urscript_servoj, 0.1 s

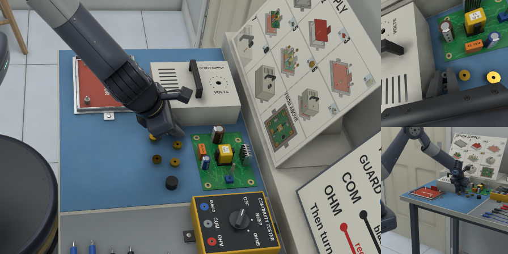R joints 17 47 80 46 36 109, 644 -85 19, 50 29 -82, 36 -93 -11, 13. Torso joints 460. Base. Camera 654 -847 886, 1 67 -74, 98 12 13
servoj([0.3047, 0.8273, 1.4041, 0.8051, 0.6259, 1.9021])
rq_move(225)
set_torso([0.460])
set_base([0.000, 0.000, 0.0000])

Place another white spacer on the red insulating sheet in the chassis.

servoj([0.3045, 0.8283, 1.4040, 0.8044, 0.6257, 1.9023])
rq_move(254)
set_base([0.000, 0.000, -0.0001])
